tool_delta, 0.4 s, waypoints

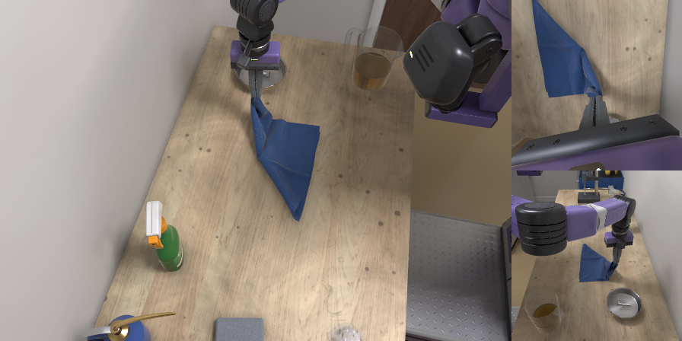R -8 820 731, 1 100 0, -100 1 7, 2. Camera 950, -1 86 52, 100 1 0

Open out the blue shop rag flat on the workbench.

R492570528499500550498
